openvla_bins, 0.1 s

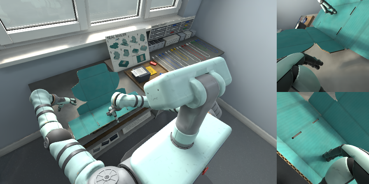R -155 168 872, 7 88 48, -60 -35 72, 81, tips 13 -11 103, 18 88 105, 3 89 105. L -452 96 866, -24 53 81, -79 38 -48, 81, tips 13 10 103, 18 -89 104, 3 -89 106. Base. Camera 1537, 14 -65 -75

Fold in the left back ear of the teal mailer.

128 128 128 128 128 128 255 128 128 128 128 128 128 128 128 128 133 133 128 128 128 128 255 128 128 128 128 128 128 128 128 128 128 128 128
